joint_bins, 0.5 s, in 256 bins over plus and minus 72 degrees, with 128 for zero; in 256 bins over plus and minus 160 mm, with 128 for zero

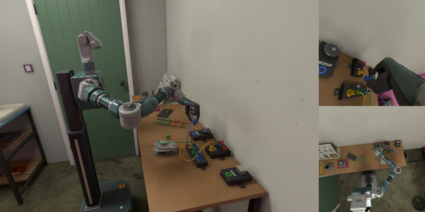R joints 71 52 -67 99 26 -97 54, 621 -332 168, 0 -43 -90, 90 -40 19, 3, tips 16 34 124, 16 57 125, 7 45 63, -10 43 55, -22 42 51. Torso joints 707. Base. Camera 292 -1148 581, 15 93 -35, 98 -18 -5

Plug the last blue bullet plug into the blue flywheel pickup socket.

131 117 116 126 124 138 107 0 128 128 128 128 128 128 128 128 128 128 128 128 128 128 128 129 128 128 128
